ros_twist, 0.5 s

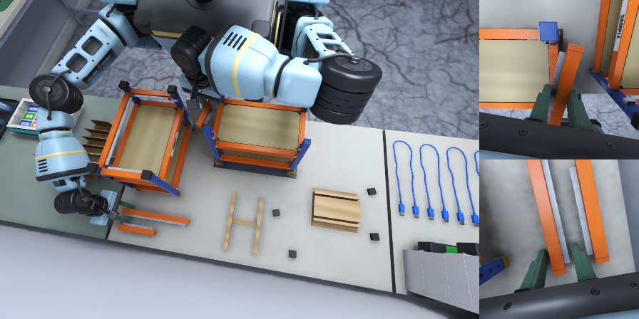R 623 -260 17, -1 28 -96, 100 3 0, 36. L 280 20 276, 0 0 -100, -19 -98 0, 25. Base. Camera 627 206 834, -33 -11 -94, -19 98 -5

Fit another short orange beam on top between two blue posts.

right_twist: {linear: {x: 0.000, y: 0.000, z: -0.002}, angular: {x: -0.01, y: 0.00, z: 0.01}}
right_gripper: {position: 0.036}
left_twist: {linear: {x: -0.003, y: 0.025, z: 0.001}, angular: {x: 0.00, y: 0.00, z: 0.36}}
left_gripper: {position: 0.000}
cmd_vel: {linear: {x: 0.000, y: 0.000}, angular: {z: 0.000}}
